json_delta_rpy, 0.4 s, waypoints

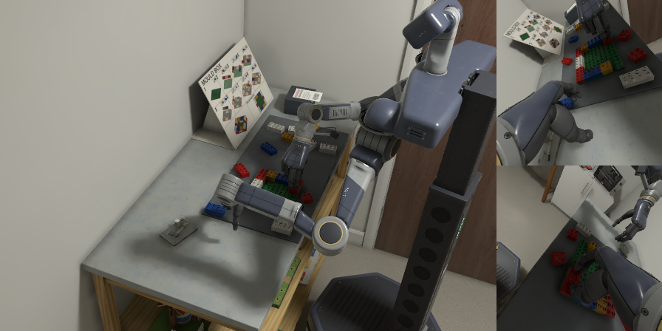R 361 109 52, 1 1 -100, -18 98 1, 31, tips 15 24 123, 23 70 125, 6 71 125, -10 40 66, -21 39 60. L 410 402 80, 0 1 -100, -50 87 1, 72, tips 14 -3 124, 24 -90 125, 6 -90 126, -10 -40 66, -21 -39 59. Base. Camera -301 1441 1269, 43 -66 -62, -83 -56 3

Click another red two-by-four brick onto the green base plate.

{"right": {"position": {"x": -0.2, "y": -0.4, "z": -7.6}, "rotation": {"roll": -0.4, "pitch": 0.5, "yaw": 0.2}, "grip": 0.23, "thumb": {"thumb_x": 0.0, "thumb_y": 6.1, "thumb_z": -1.0}, "index": {"index_x": 0.0, "index_y": -1.9, "index_z": 0.1}, "middle": {"middle_x": 0.0, "middle_y": -2.8, "middle_z": -1.0}, "ring": {"ring_x": 0.0, "ring_y": 0.0, "ring_z": -5.2}, "little": {"little_x": 1.6, "little_y": 0.0, "little_z": -4.8}}, "left": {"position": {"x": 7.0, "y": -7.3, "z": 0.1}, "rotation": {"roll": -0.1, "pitch": 0.1, "yaw": 1.5}, "thumb": {"thumb_x": 0.1, "thumb_y": 0.7, "thumb_z": 0.1}, "index": {"index_x": 0.1, "index_y": -0.1, "index_z": 0.0}, "middle": {"middle_x": -0.9, "middle_y": -0.4, "middle_z": 0.0}, "ring": {"ring_x": 0.0, "ring_y": 0.1, "ring_z": -0.8}, "little": {"little_x": 0.2, "little_y": 0.1, "little_z": 0.1}}, "base": {"forward": -0.1, "left": -0.3, "turn_left": 0.0}}
